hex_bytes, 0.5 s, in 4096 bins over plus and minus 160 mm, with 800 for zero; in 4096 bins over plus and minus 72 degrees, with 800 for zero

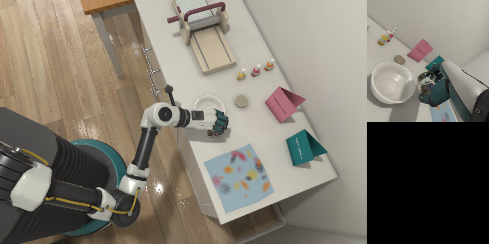R 139 866 277, 47 88 -8, 88 -46 12, 51, tips 16 14 124, 21 80 125, 3 80 125, -13 77 121, -28 74 109. Camera 1751, 3 95 31, 100 -3 0

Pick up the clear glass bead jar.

81A8318267E2775752A017EC7FE801800800800800800800800800800800800800
